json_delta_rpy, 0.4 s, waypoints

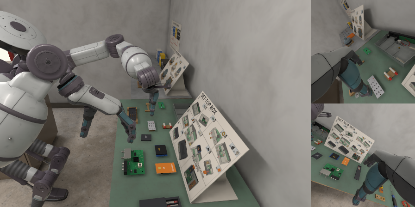R 641 -416 290, 0 0 -100, 100 0 0, 119, tips 21 -14 152, 30 130 154, 6 130 155. L 790 30 126, 1 0 -100, -9 -100 0, 66, tips 22 2 154, 22 -114 157, 8 -54 93. Camera 765 -861 655, 4 87 -49, 100 -1 5

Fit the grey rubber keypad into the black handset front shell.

{"right": {"position": {"x": 0.3, "y": 0.1, "z": 0.1}, "rotation": {"roll": 0.1, "pitch": -0.1, "yaw": 0.0}}, "left": {"position": {"x": -4.7, "y": -24.6, "z": -58.6}, "rotation": {"roll": 0.0, "pitch": 0.0, "yaw": 11.0}, "grip": 0.28, "thumb": {"thumb_x": 1.1, "thumb_y": -28.8, "thumb_z": 0.1}, "index": {"index_x": 1.3, "index_y": 20.0, "index_z": 1.0}, "middle": {"middle_x": 0.0, "middle_y": 0.0, "middle_z": -4.0}}}
